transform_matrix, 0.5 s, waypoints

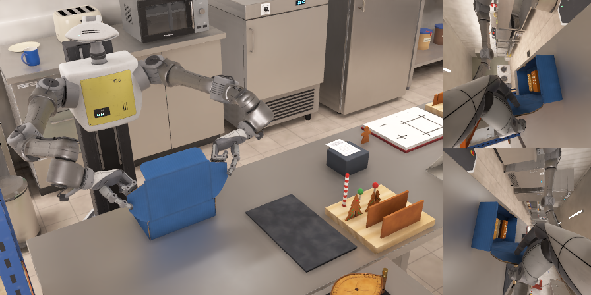R 833 -160 1010, 59 50 -63, -65 76 0, 16, tips 15 28 134, 16 73 136, 7 47 80, -11 44 71. L 832 159 1010, 59 -50 -64, 65 76 0, 16, tips 15 -28 134, 16 -73 135, 7 -47 80, -11 -44 71. Base. Camera 2047 -480 1897, -77 40 -50, 49 87 -4
right matrix: -0.482 -0.647 0.590 0.833 -0.411 0.762 0.500 -0.160 -0.774 -0.001 -0.634 1.010; gripper: 0.016; thumb: 0.015 0.028 0.134; index: 0.016 0.073 0.136; middle: 0.007 0.047 0.080; ring: -0.011 0.044 0.071
left matrix: -0.488 0.646 0.587 0.832 0.411 0.763 -0.499 0.159 -0.771 -0.002 -0.637 1.010; gripper: 0.016; thumb: 0.015 -0.028 0.134; index: 0.016 -0.073 0.135; middle: 0.007 -0.047 0.080; ring: -0.011 -0.044 0.071
base: 0.000 0.000 0.000

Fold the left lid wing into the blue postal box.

right matrix: -0.482 -0.647 0.591 0.832 -0.409 0.763 0.501 -0.158 -0.775 -0.001 -0.632 1.011; gripper: 0.011; thumb: 0.015 0.032 0.134; index: 0.015 0.070 0.136; middle: 0.007 0.048 0.080; ring: -0.011 0.043 0.071
left matrix: -0.487 0.646 0.588 0.833 0.409 0.763 -0.500 0.156 -0.772 -0.003 -0.636 1.011; gripper: 0.009; thumb: 0.015 -0.029 0.134; index: 0.017 -0.070 0.135; middle: 0.007 -0.047 0.079; ring: -0.011 -0.044 0.072
